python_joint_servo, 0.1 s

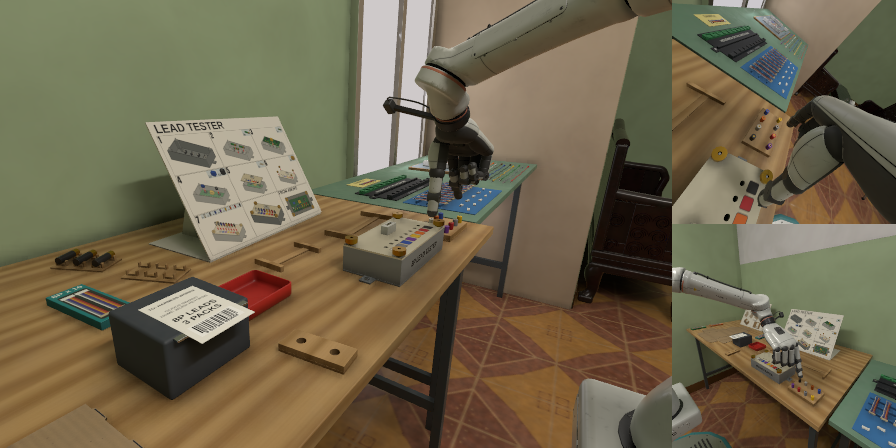R joints 26 2 107 -62 72 66, 480 -343 106, 0 -3 -100, -8 -100 3, 95, tips 21 -12 176, 21 147 177, 9 62 105, -14 57 94, -30 56 85. Torso joints 320. Base. Camera 255 513 317, 49 -82 -31, -85 -52 2
arm.servo_j([0.456, 0.040, 1.869, -1.076, 1.256, 1.154])
arm.gripper.move(0.095)
arm.move_thumb(0.021, -0.012, 0.176)
arm.move_index(0.021, 0.147, 0.177)
arm.move_middle(0.009, 0.062, 0.105)
arm.move_ring(-0.014, 0.057, 0.094)
arm.move_little(-0.030, 0.056, 0.085)
torso.move(0.320)
base.move(0.000, 0.000, 0.000)

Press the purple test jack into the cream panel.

arm.servo_j([0.472, 0.019, 1.895, -1.047, 1.187, 1.116])
arm.gripper.move(0.076)
arm.move_thumb(0.021, 0.002, 0.177)
arm.move_index(0.021, 0.135, 0.178)
arm.move_ring(-0.014, 0.056, 0.093)
